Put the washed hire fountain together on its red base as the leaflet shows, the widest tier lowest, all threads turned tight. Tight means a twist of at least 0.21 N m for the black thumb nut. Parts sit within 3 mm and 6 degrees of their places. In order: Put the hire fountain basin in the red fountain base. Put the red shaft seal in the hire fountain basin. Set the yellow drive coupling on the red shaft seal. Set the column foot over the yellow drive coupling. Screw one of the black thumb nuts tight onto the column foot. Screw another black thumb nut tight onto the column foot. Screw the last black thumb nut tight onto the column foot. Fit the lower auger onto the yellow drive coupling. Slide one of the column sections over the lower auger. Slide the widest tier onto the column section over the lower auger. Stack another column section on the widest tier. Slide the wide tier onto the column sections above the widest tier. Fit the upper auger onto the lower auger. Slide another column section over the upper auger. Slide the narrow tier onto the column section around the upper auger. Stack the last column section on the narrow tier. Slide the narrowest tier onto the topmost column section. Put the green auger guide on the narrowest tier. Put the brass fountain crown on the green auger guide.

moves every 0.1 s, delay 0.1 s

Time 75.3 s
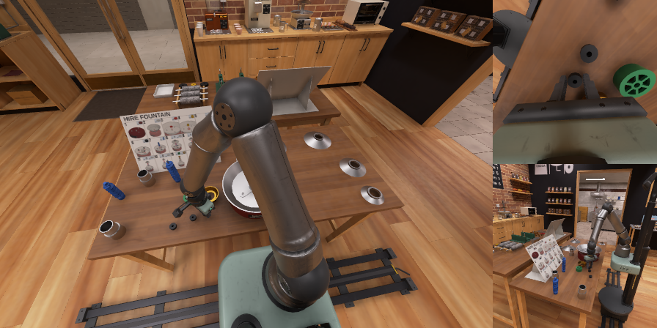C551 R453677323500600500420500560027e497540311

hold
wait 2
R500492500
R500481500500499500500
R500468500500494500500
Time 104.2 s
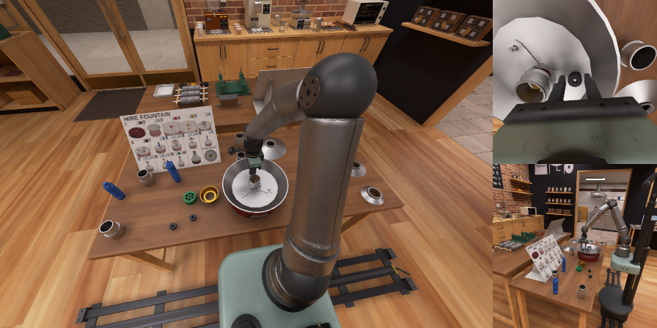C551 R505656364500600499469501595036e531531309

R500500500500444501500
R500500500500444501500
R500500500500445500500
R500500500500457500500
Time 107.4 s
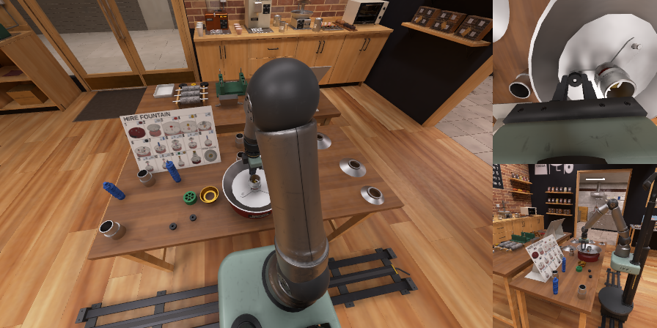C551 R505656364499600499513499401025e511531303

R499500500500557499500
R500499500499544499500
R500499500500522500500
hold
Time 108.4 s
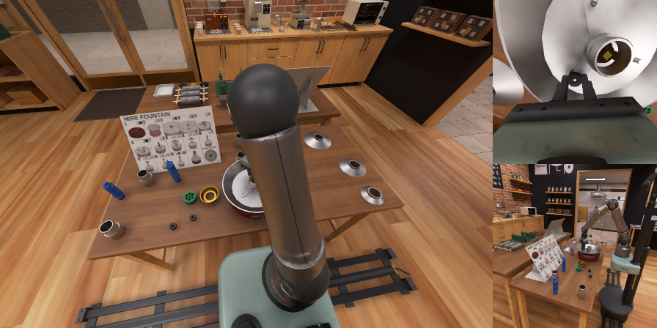C551 R505656364500600499445499416034e504532302

hold
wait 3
R500501500
hold
R500501500
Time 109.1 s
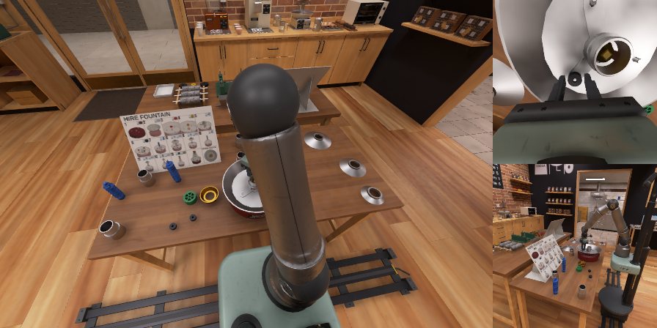C551 R505656364500600499444499417036e504532302

hold
hold
hold
R500491500500499500500
R500483499500496500500
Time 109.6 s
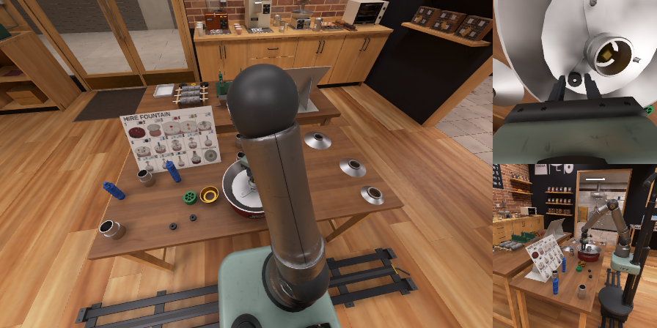C551 R505656364500600499445499417036e504532302

R498480498500488500500
R493481496500480500500
R483485488500473500500
R475489481500468500500
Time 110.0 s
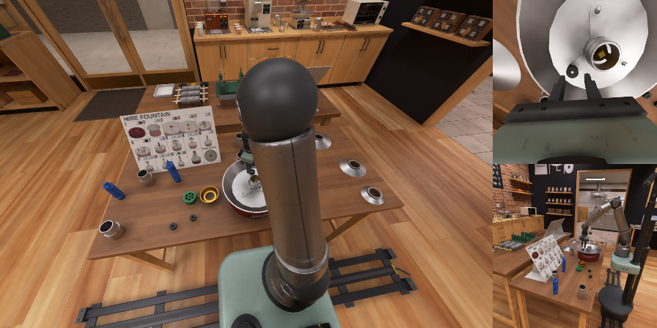C551 R503647363500600500464500407036e507529296

R468491477499463500500
R464491474499460500503
R463492472500459500500
R463492473500458501500
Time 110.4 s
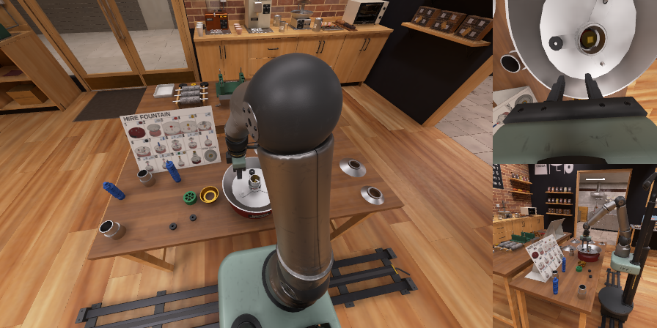C551 R489643352501600499521499402039e510525289

R464495474500458501500
R464499474500459500500
R464503474500459500500
R464506474499458500500
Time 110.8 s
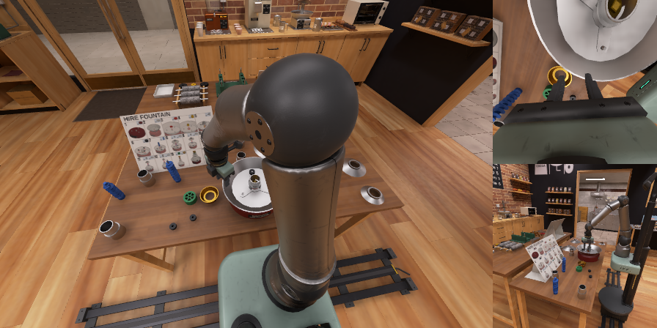C551 R473642340500600500575500434039e511524284

R464509474499458500500
R464512474500459501503
R465514474500459501500
R465516475500459500500
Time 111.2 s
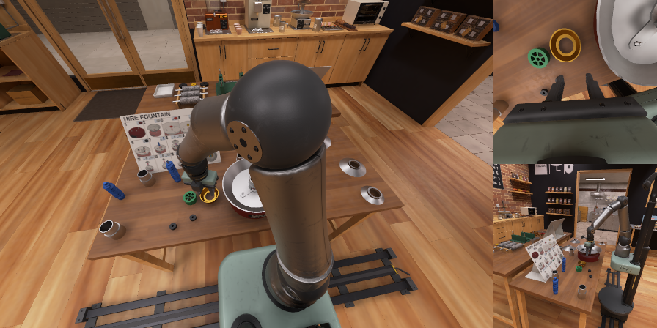C551 R457646329500600500600500492042e506525284

R466517476500459500500
R469518477500460501500
R478523484500462501500
R486528491500465500500
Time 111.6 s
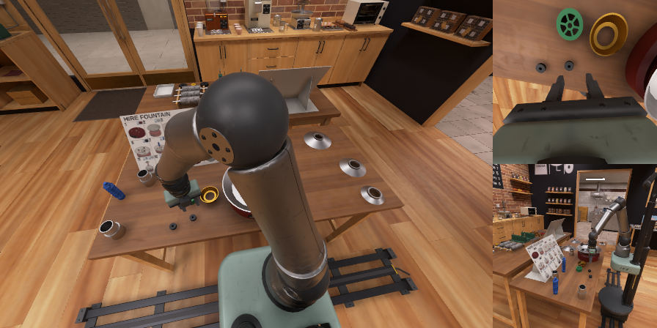C551 R443654319500600500586500552042e497529287

R494529496500470500500
R498527498500477500500
R500522500500487500500
R500516501
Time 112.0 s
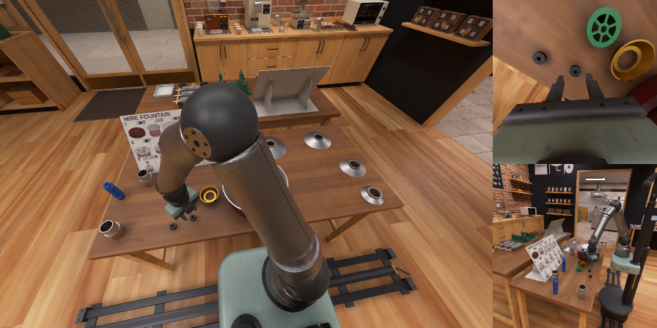C551 R440666317501600500558500581042e490534294

R501508500
hold
hold
R500500500
hold
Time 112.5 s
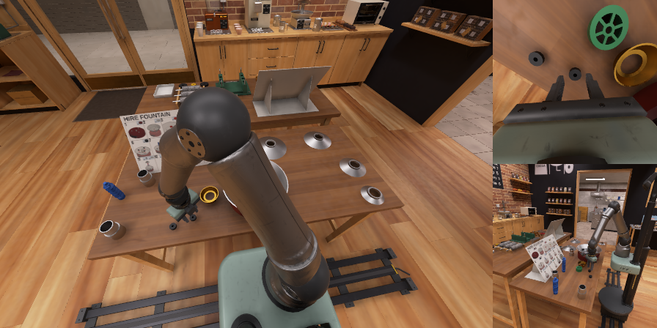C551 R441670317500600500557500582042e488536296

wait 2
R500503500500494500500
R500507500500488500500
R501511500499485500500
R501513500500484500500
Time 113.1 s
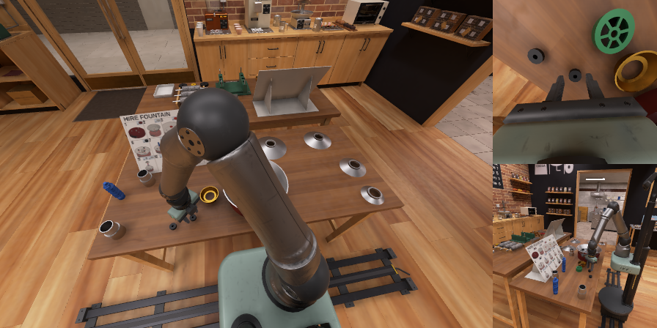C551 R441672317500600500547500588042e487537297

R500513500500490500500
R500512499
R500507500
hold
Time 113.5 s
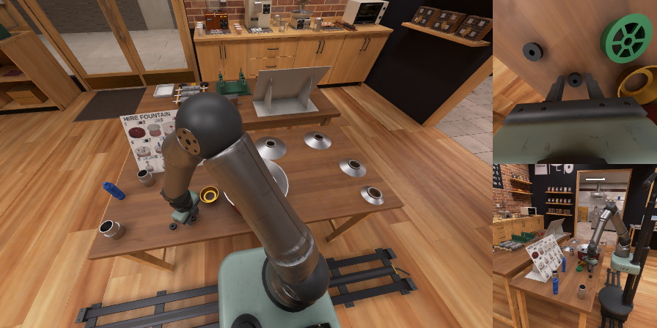C551 R441677317500600500536500593042e485540300

hold
R500500501500500500460
R500500500500500500460
R500500500500500500463
hold
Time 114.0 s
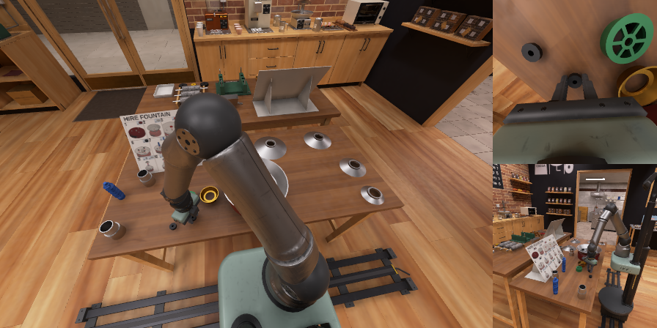C551 R441677317500600500536500593027e484541301

hold
hold
R500491500500499500500
R500482500500497500500
R503476501500488500500
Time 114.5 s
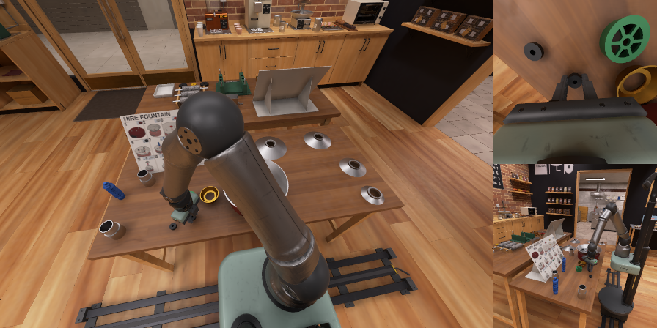C551 R441674317500600500535500594027e485540300

R508474503500479500500
R518472506500471500500
R527471510500466500500
R532469512500463500500
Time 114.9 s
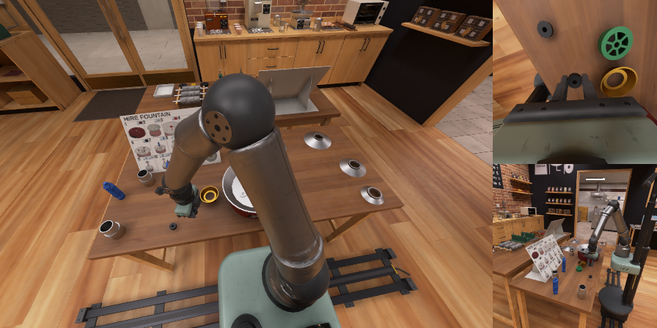C551 R446663319500600500500500600027e496534299

R534467512500461500500
R535468513500460500500e537484480
R537471514499459499500
R538476514500459499500
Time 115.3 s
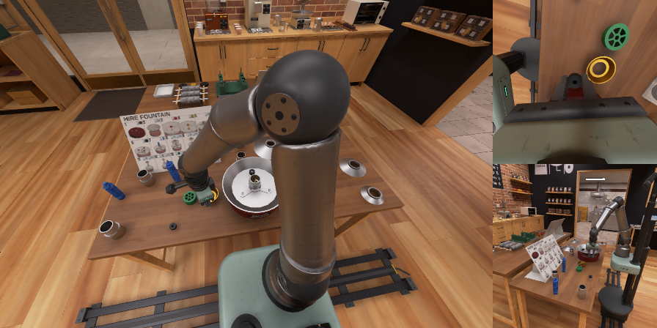C551 R461649325499600500444499583027e514526293

R540480514500459500500
R543486515500459500500
R544491516500460500500
R540494515500463499500
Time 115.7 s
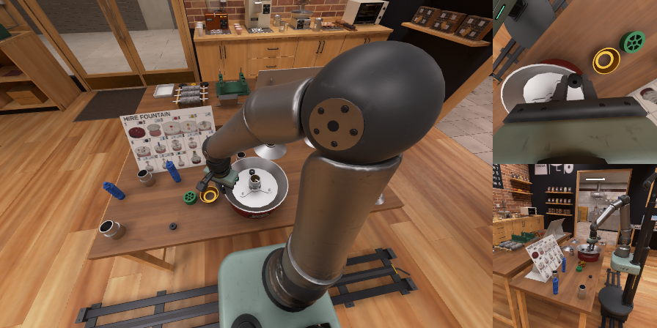C551 R480641331499600500407500536027e524522283

R535497513500467499500
R526506509500470500500
R517514506500472500500
R509520504500475500500
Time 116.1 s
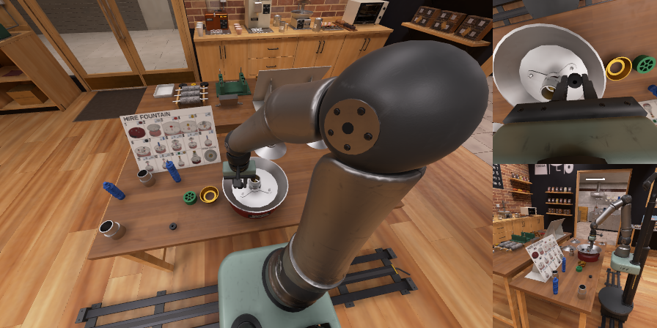C551 R493642336500600500401500488027e528521280

R503523501500479500500
R500520500501486500500
R499514500501494500500
R500507499500498500500
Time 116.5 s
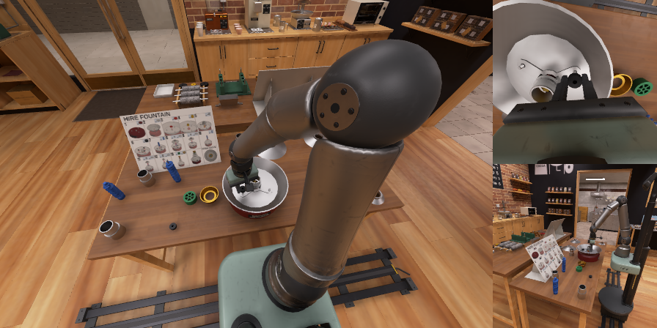C551 R495651336500600500407500462027e529523288

R500503499
hold
hold
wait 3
R500502501
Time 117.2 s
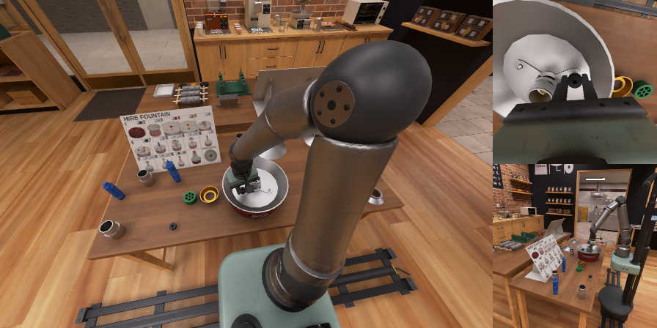C551 R495652336500600500408500461027e529523290

R500506501499500499500
R500507501
R500507501
R500507500
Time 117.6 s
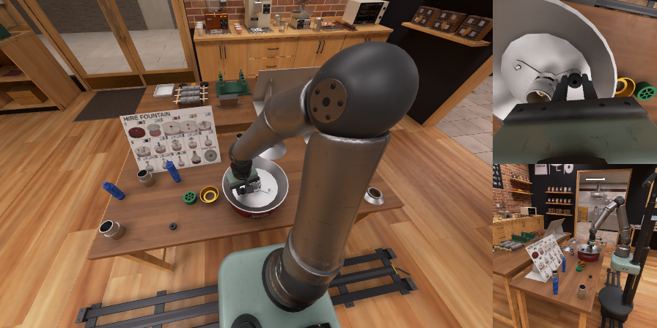C551 R495654337501600499408500461027e529524293

R500506500
R500503500
hold
hold
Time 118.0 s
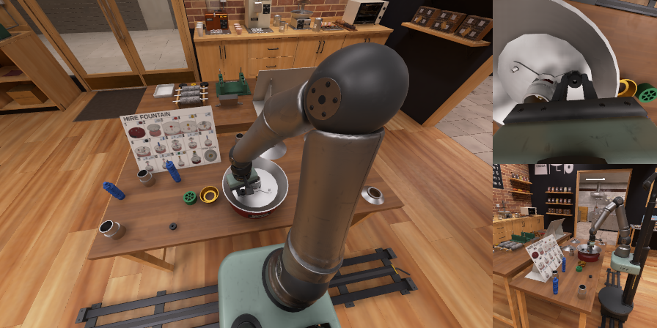C551 R495656337501600499408500461027e529525295

R500501500500524500500
R500501500501547500500
R500501500501555499500
R500501500500555499500
